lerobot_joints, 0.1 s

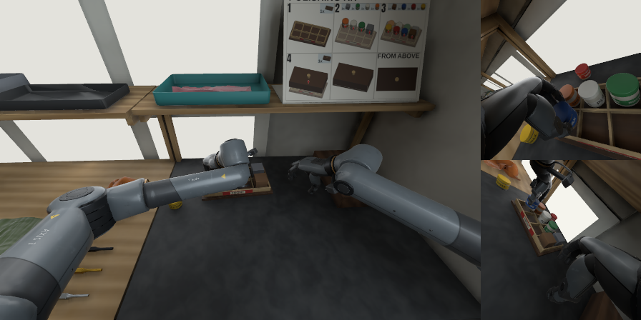R joints 33 69 -38 118 62 -49 10, 597 -189 109, 17 2 -98, 74 66 14, 62, tips 16 7 124, 27 86 125, 6 86 124, -13 40 67. L joints 62 37 -68 95 31 -103 109, 643 119 85, 7 7 -99, -70 -71 -10, 43, tips 17 -17 124, 26 -75 125, 6 -77 124, -13 -42 57. Torso joints 577. Base. Head 3 38. Camera 137 4 565, 79 4 -62, 5 -100 0
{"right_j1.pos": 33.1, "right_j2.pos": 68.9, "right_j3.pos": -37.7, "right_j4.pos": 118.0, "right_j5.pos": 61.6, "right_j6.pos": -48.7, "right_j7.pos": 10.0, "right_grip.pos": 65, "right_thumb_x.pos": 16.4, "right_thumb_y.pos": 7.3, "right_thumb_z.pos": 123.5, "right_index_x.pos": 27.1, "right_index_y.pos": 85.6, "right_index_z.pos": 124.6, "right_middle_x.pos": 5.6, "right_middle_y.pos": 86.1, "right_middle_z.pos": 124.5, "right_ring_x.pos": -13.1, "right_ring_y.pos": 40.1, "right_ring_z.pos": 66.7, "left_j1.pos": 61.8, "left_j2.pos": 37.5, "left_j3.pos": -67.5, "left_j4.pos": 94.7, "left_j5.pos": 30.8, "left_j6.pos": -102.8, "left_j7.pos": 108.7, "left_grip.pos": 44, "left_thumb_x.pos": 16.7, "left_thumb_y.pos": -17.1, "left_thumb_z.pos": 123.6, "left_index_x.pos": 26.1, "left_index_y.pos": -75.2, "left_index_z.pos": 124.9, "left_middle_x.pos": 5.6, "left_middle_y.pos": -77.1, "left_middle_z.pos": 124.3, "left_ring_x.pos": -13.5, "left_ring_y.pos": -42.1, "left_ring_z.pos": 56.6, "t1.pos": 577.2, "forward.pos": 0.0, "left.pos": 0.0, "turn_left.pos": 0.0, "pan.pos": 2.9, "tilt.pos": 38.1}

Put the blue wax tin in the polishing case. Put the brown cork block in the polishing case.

{"right_j1.pos": 30.4, "right_j2.pos": 69.7, "right_j3.pos": -36.4, "right_j4.pos": 119.7, "right_j5.pos": 55.6, "right_j6.pos": -50.2, "right_j7.pos": 19.8, "right_grip.pos": 65, "right_thumb_x.pos": 16.6, "right_thumb_y.pos": 6.6, "right_thumb_z.pos": 123.5, "right_index_x.pos": 27.5, "right_index_y.pos": 85.8, "right_index_z.pos": 124.6, "right_middle_x.pos": 5.6, "right_middle_y.pos": 86.3, "right_middle_z.pos": 124.5, "right_ring_x.pos": -13.2, "right_ring_y.pos": 40.5, "right_ring_z.pos": 66.2, "left_j1.pos": 63.9, "left_j2.pos": 32.2, "left_j3.pos": -68.2, "left_j4.pos": 89.7, "left_j5.pos": 31.4, "left_j6.pos": -105.0, "left_j7.pos": 111.0, "left_grip.pos": 29, "left_thumb_x.pos": 17.9, "left_thumb_y.pos": -29.9, "left_thumb_z.pos": 121.7, "left_index_x.pos": 25.2, "left_index_y.pos": -66.1, "left_index_z.pos": 123.6, "left_middle_x.pos": 5.6, "left_middle_y.pos": -72.1, "left_middle_z.pos": 123.2, "left_ring_x.pos": -13.2, "left_ring_y.pos": -41.3, "left_ring_z.pos": 57.1, "t1.pos": 577.3, "forward.pos": 0.0, "left.pos": 0.0, "turn_left.pos": 0.0, "pan.pos": 2.8, "tilt.pos": 38.1}
